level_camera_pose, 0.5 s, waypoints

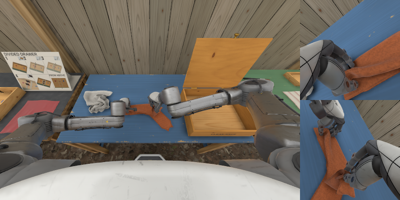R 30 573 345, 8 100 -2, -64 7 76, 0, tips 17 42 133, 24 57 134, 5 52 136, -11 51 132. L -166 665 380, 0 100 0, 11 0 -99, 34, tips 15 -26 134, 25 -77 135, 6 -77 135, -11 -74 132. Base. Head 0 55. Camera 685, 0 82 57, 100 0 0
R507643336508600498436507576000t500500500i500500500m500500500r500500500 L459666345500600500511500401034t500500500i500500500m500500500r500500500 B500500500 E500500

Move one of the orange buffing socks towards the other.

R489655341523597496419522555000t501514495i499492497m500493496r500501500 L459666342500600500511500401042t500504500i500496500m500497501r500494499 E498500
